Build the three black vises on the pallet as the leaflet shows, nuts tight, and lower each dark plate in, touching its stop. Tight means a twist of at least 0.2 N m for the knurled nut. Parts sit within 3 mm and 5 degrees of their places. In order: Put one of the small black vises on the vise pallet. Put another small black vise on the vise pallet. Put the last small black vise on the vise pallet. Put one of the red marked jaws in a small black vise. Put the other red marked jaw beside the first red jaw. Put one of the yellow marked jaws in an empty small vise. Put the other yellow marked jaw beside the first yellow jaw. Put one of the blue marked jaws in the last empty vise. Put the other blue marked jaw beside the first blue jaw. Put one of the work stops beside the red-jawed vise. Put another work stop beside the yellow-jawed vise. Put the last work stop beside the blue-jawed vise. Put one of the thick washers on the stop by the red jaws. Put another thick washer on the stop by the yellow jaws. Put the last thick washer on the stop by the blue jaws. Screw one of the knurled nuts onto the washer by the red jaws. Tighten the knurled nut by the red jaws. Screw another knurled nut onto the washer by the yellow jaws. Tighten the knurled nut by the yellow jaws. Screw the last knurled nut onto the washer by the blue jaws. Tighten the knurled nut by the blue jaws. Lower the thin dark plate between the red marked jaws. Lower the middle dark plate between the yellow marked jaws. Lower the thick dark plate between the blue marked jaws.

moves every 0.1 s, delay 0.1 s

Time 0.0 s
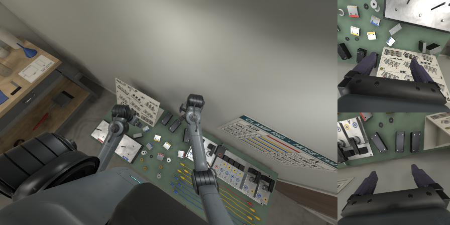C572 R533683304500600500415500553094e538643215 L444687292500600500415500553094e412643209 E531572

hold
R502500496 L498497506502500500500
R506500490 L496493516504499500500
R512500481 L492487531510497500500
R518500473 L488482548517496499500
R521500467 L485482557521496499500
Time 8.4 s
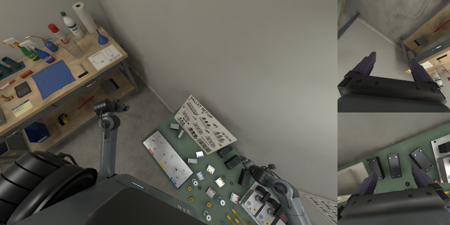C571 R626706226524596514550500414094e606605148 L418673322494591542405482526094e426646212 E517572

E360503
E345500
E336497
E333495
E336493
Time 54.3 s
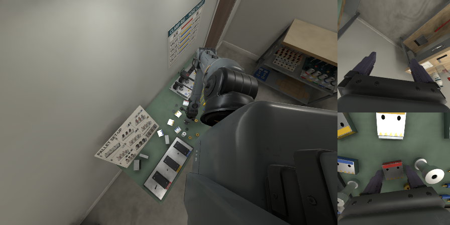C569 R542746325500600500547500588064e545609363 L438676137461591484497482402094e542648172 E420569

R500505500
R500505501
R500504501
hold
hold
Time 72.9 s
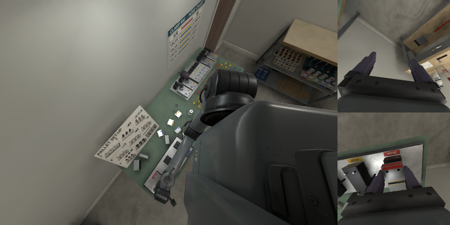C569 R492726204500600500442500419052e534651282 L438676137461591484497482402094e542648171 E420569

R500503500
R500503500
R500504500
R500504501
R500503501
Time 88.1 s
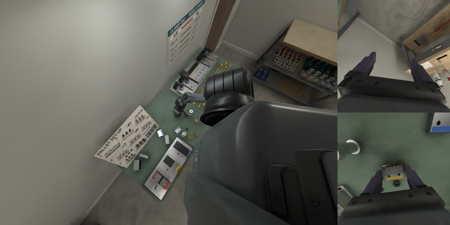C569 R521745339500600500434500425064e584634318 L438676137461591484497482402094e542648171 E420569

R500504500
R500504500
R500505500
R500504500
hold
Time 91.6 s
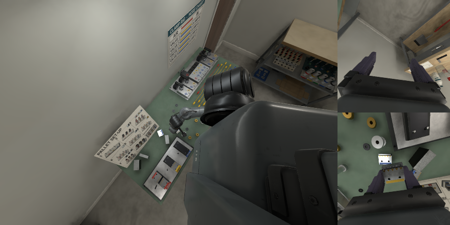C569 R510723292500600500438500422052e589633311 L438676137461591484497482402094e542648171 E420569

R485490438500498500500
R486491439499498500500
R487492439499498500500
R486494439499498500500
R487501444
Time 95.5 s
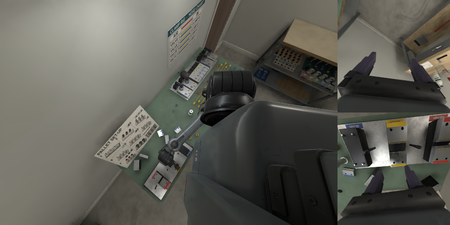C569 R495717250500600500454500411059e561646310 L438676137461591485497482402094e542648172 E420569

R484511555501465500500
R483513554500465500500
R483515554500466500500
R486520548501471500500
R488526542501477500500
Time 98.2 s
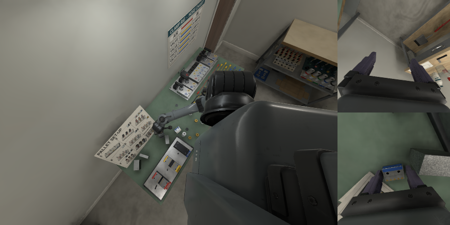C569 R482748295500600500540500408064e552646318 L438676137461591484497482402094e542648171 E420569

hold
R501500500500500500460
R501500500500500500460
R500500500500500500460
R500500500500500500460
R500500500500500500490
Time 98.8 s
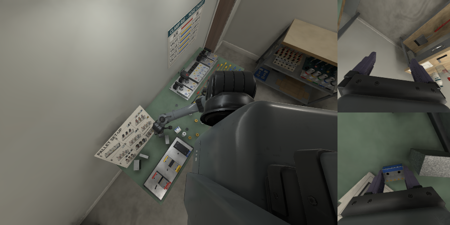C569 R482748295500600500540500408052e552646318 L438676137461591484497482402094e542648172 E420569

R500495500500500500490
R500486500500500500490
R499472499
R500457499
R505449495500503500500
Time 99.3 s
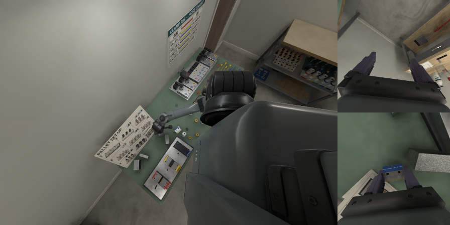C569 R482739294500600500540500408052e557645317 L438676137461591485497482402094e542648172 E420569

R513448489500509500500
R525457482500517500500
R536469475501524500500
R543480470501528499500
R545488467500530500500
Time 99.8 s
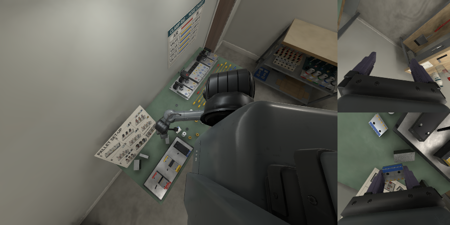C569 R495716285500600501511501401052e578641304 L438676137461591485497482402094e542648172 E420569

R544493466499530500500
R543495468499528500500
R539496469499525500500
R535499474500520500500
R531501476500517500500
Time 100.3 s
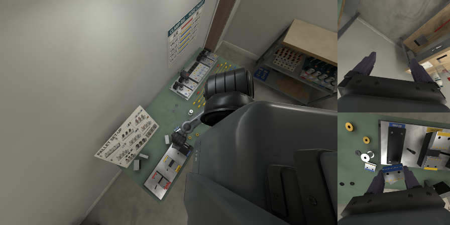C569 R518713268500600500459500409052e574631333 L438676137461591484497482402094e542648171 E420569

R529508479499514500500
R528519480499510500500
R523525485500506500500e473510499
R511523492e488508494
R504516497e500505494
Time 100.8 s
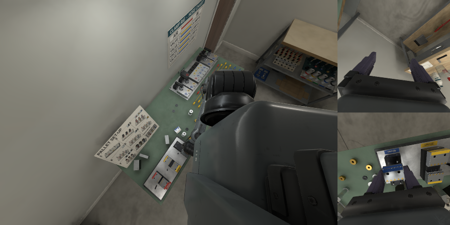C569 R532722258500600500442500419052e558635338 L438676137461591484497482402094e542648171 E420569

R502507499e502502496
hold
hold
hold
hold
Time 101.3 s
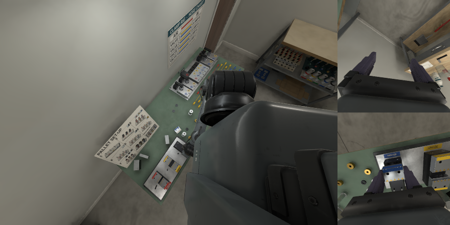C569 R533725258500600500442500419052e559635337 L438676137461591484497482402094e542648171 E420569

R499499501
R499500501
R500502500
R500504500
R500504500
R500503500
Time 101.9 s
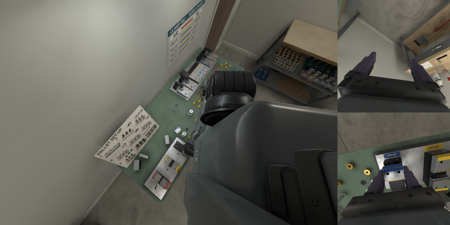C569 R532727258500600500442500419052e559635336 L438676137461591484497482402094e542648171 E420569

R500505500
R500499500
hold
hold
hold
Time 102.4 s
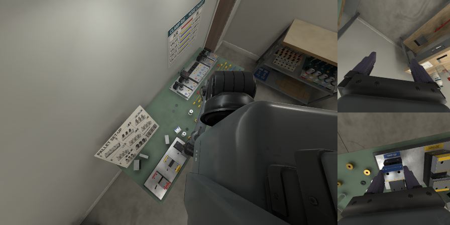C569 R532727258500600500442500419052e559635336 L438676137461591484497482402094e542648171 E420569

hold
hold
R500495500
R500492500
R500496500
R500500500
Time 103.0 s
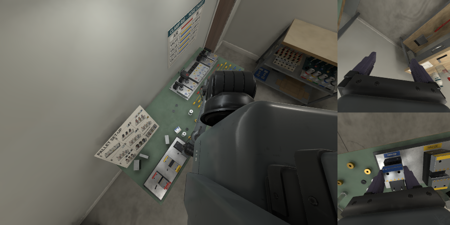C569 R532725258500600500442500419052e559635337 L438676137461591484497482402094e542648171 E420569

R500501500
hold
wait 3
R501500500
R501501500
R500502499
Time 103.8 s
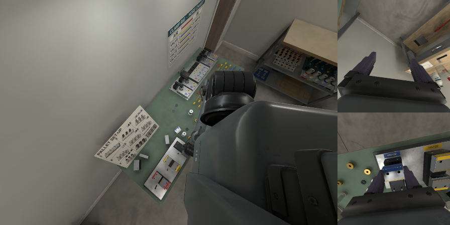C569 R533726258500600500442500419052e559635336 L438676137461591484497482402094e542648171 E420569

R500503500
R500503500
R500503500
R500504500
R500504500
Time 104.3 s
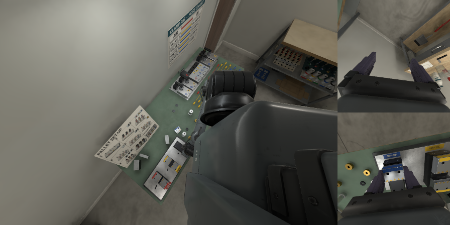C569 R533728258500600500442500419052e559636335 L438676137461591484497482402094e542648171 E420569

R500503500
R500502500
hold
hold
R500499500
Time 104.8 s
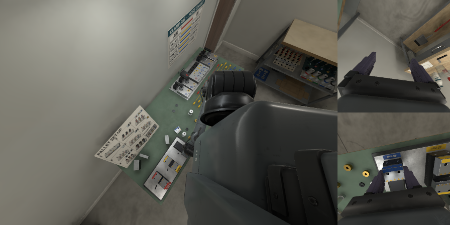C569 R533730258500600500442500419052e560636335 L438676137461591484497482402094e542648171 E420569

hold
hold
hold
R500500500500500500514
R500500500500500500508
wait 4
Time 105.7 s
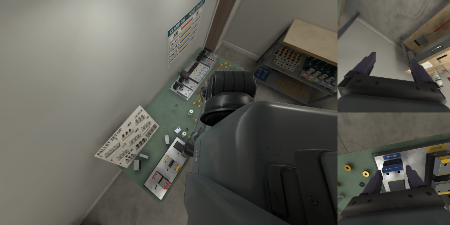C569 R533729258500600500442500419060e560636335 L438676137461591484497482402094e542648171 E420569

R500497500
R500488500
R498478504
R496468513500502500500
R494469525500504500500
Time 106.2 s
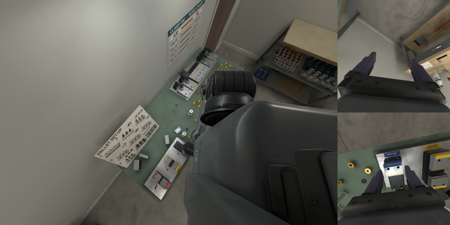C569 R532720260500600500441500419060e561632339 L438676137461591484497482402094e542648172 E420569

R490485536500506500500e525477517
R487502544500507500505e524478513
R485511551501508500500e520481509
R486515555501510500500e515484507
R487521552500510500500e507489507
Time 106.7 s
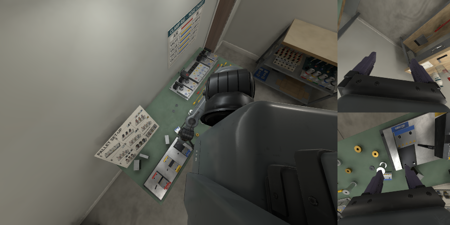C569 R525720285500600500430500429062e572621347 L438676137461591485497482402094e542648172 E420569

R487528547500509500500e499496505
R490535534500506500500e494504499
R493539522500503500500
R496534511
R499526504
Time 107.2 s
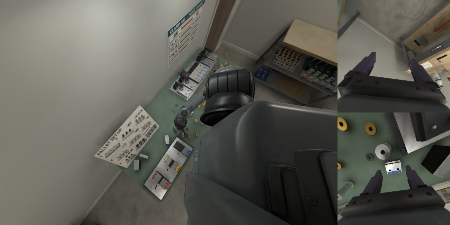C569 R520739302500600500423500436065e570624345 L438676137461591484497482402094e542648171 E420569

R500515501
hold
hold
hold
R500501500
R500504500
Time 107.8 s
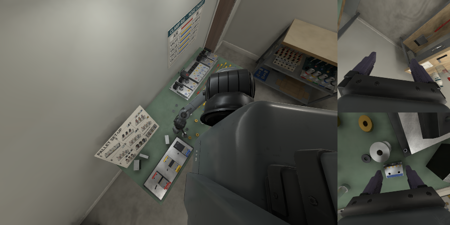C569 R520743302500600500423500436065e569626343 L438676137461591484497482402094e542648171 E420569

R500505500
R500505500
R499504500
R500505500
R500505500
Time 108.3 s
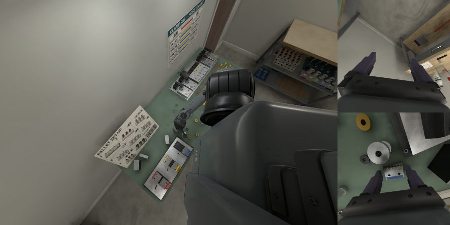C569 R519745302500600500423500436065e569627342 L438676137461591484497482402094e542648171 E420569

R500505500
R500505500
R500505500
R500503500
hold
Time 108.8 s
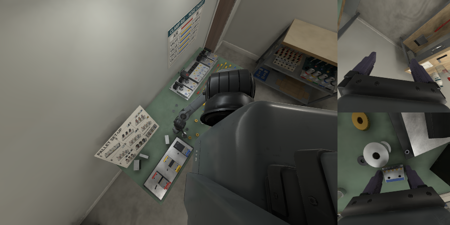C569 R520748302500600500423500436065e568628341 L438676137461591484497482402094e542648171 E420569

hold
R500500500500500500460
R500500500500500500460
R500500500500500500460
hold
R500500500500500500460
R500500500500500500490
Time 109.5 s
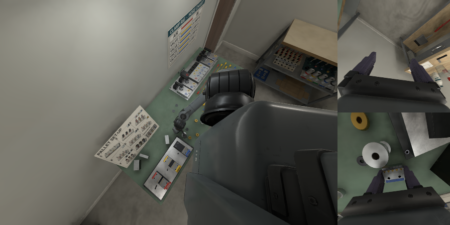C569 R520748302500600500423500436052e568628341 L438676137461591484497482402094e542648171 E420569

R500496500500500500490
R500488500500500500490
R500475498
R499460495500498500500e505483516
R499451488500495500500e503482517
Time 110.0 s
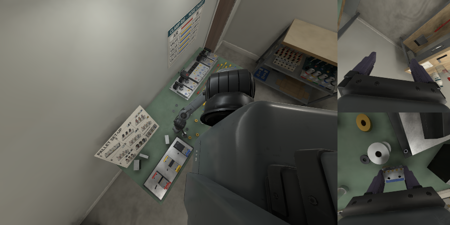C569 R520740301500600500423500436052e570624345 L438676137461591485497482402094e542648172 E420569

R498450477500492500500e502490509
R497457464500490499500e501503496
R496470452500489499500e498518483
R495485447500489500500
R496501448499491500500
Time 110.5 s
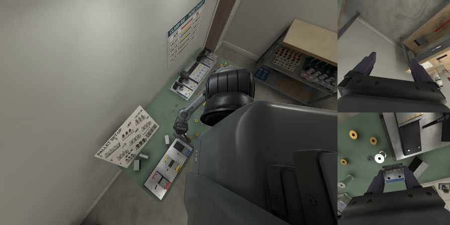C569 R518718283500600500436500423052e569627342 L438676137461591484497482402094e542648171 E420569

R497512459499494500500
R498517477
R500516493
R501509500500500500500
hold
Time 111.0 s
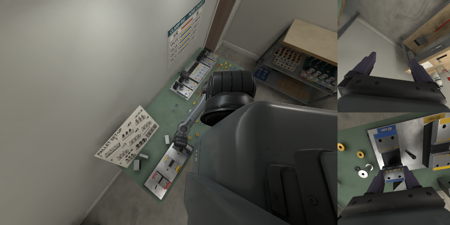C569 R518725268500600500442500419052e562634337 L438676137461591484497482402094e542648171 E420569

hold
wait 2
R501500500
R501501499
R500503500
R500504500
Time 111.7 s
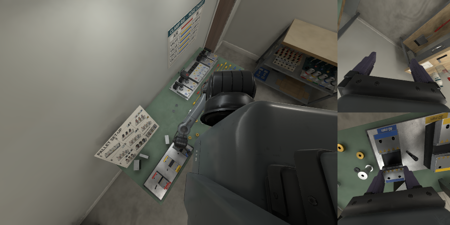C569 R518726268500600500442500419052e561634337 L438676137461591484497482402094e542648171 E420569

R500504500
R500503500
R501504499
R501504500
R501504499
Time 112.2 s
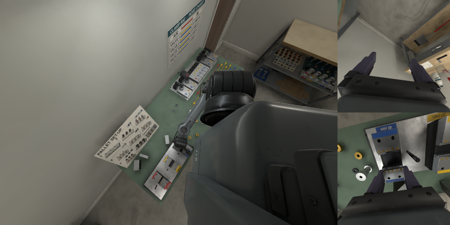C569 R518729268500600500442500419052e560634337 L438676137461591484497482402094e542648171 E420569

hold
hold
hold
R501500500500500500514
R501500500500500500508
hold
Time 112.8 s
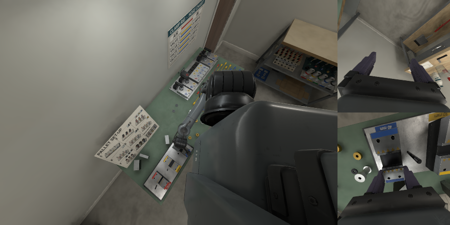C569 R517730268500600500442500419052e559634337 L438676137461591484497482402094e542648171 E420569

hold
R500500500
hold
R500497500
R500488500
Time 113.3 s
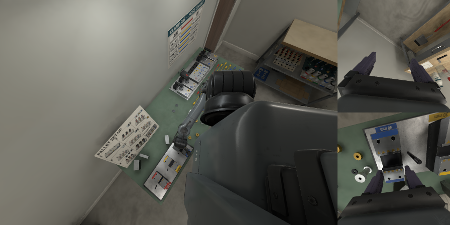C569 R518729268500600500442500419060e559635337 L438676137461591484497482402094e542648171 E420569

R500477500e510496501
R500467500e518496497
R500465500e526497490
R500471500e527499484
R500480500e521500485
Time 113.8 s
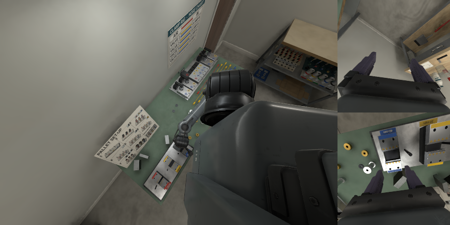C569 R518713268500600500442500419060e571632334 L438676137461591485497482402094e542648171 E420569

R500491500e511500491
R500498500e503500496
Re499500499
hold
hold
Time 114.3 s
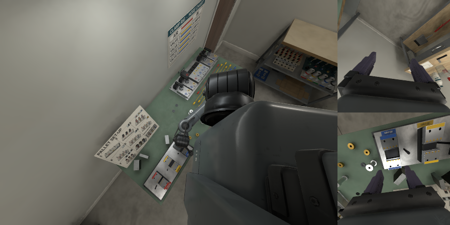C569 R518711268500600500442500419060e573632332 L438676137461591484497482402094e542648171 E420569

B500500501
B498501507
B495502515
B491503524
B488503533
B486504541
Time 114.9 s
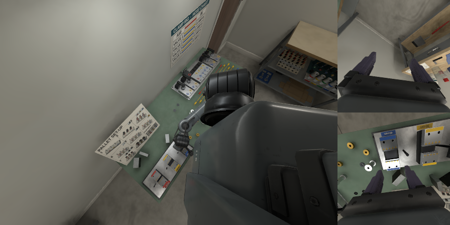C569 R522711271500600500443500418060e575633336 L445676138461591484500482402094e550649174 E420569

B484505548
B482506555
B479506561
B477506567
B475507572
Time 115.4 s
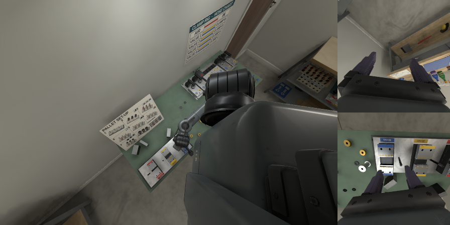C569 R518714265500600500445500416060e569636331 L444679130462591483502482402094e550652169 E420569

B474507575
B474507577
B473507579
B473507579
B473507579
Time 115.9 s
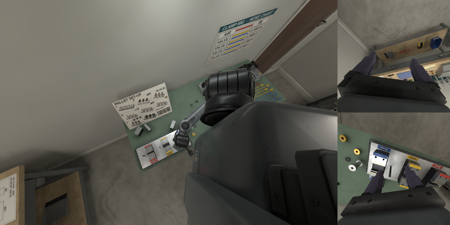C568 R517713270500600501443500418060e572634335 L440678138461591484499482402094e543650174 E420569

B473507578
B474507575
B476507572
B477507568
B479506563
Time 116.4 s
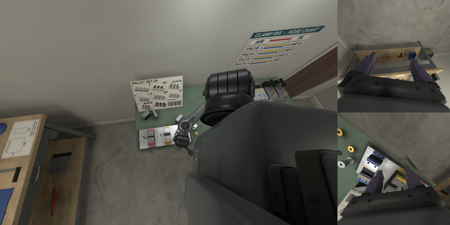C569 R519713267500600500445500416060e570635333 L445678132462591483502482402094e550650171 E420569

B481505556
B483505550
B485505543
B488504535
B491503526
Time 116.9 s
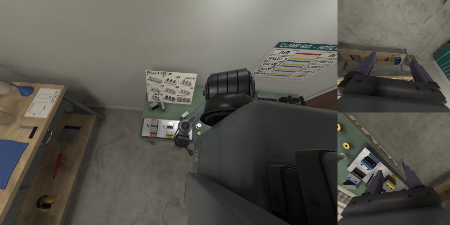C569 R518711268500600500442500419060e574632332 L439676136461591485498482402094e543648171 E420569

B494502517
B497501509
hold
hold
hold
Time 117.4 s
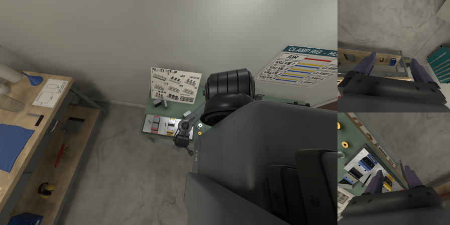C569 R516710269500600500441500420060e572632331 L435676138461591485496482402094e539648171 E420569

hold
R507501506
R516502513500499500500
R527504522500497500500
R537506530499495500500
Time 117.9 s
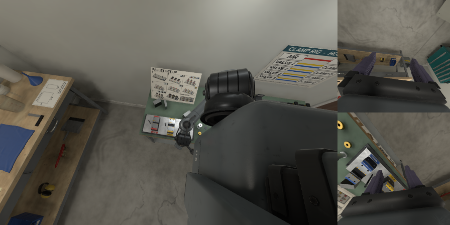C569 R521711272500600500442500419060e567625344 L435676138461591485496482402094e540648171 E420569

R543507537499494500500
R546507540500493500484
R547507539500492500500
R546507539500492500500
R545509538500493500500
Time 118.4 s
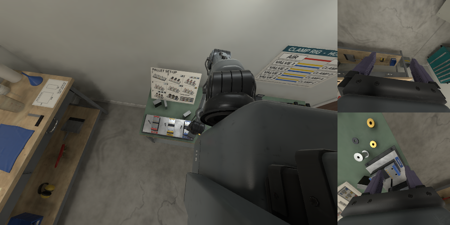C569 R546715293500600500453500412053e562603363 L435676138461591485496482402094e540648171 E420569

R542513536500494500500
R536520530500495500500
R528526523
R516526512500499500500
R505521504
